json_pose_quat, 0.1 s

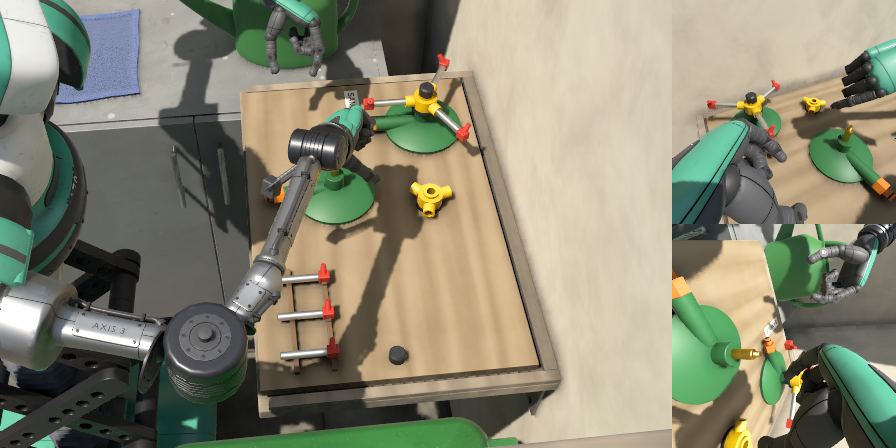R 544 127 142, 59 14 -79, -22 97 0, 46, tips 15 5 124, 15 89 125, 6 44 74, -10 40 66, -21 40 59. L 438 322 158, -9 -57 -81, -99 13 1, 32, tips 15 -14 124, 15 -79 125, 6 -44 75, -10 -40 66, -22 -39 60. Base. Camera 436 -788 1191, 4 60 -80, 100 -6 1
{"right": {"position": [0.544, 0.127, 0.142], "rotation": [0.320, -0.106, 0.941, 0.036], "gripper": 0.046, "thumb": [0.015, 0.005, 0.124], "index": [0.015, 0.089, 0.125], "middle": [0.006, 0.044, 0.074], "ring": [-0.010, 0.040, 0.066], "little": [-0.021, 0.040, 0.059]}, "left": {"position": [0.438, 0.322, 0.158], "rotation": [0.233, 0.630, -0.714, 0.197], "gripper": 0.032, "thumb": [0.015, -0.014, 0.124], "index": [0.015, -0.079, 0.125], "middle": [0.006, -0.044, 0.075], "ring": [-0.010, -0.040, 0.066], "little": [-0.022, -0.039, 0.060]}, "base": [0.000, 0.000, 0.000]}

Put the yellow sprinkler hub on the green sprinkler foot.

{"right": {"position": [0.604, 0.122, 0.136], "rotation": [0.319, -0.131, 0.938, 0.044], "little": [-0.021, 0.039, 0.060]}, "left": {"position": [0.438, 0.323, 0.152], "rotation": [0.234, 0.629, -0.715, 0.196], "little": [-0.021, -0.040, 0.060]}}
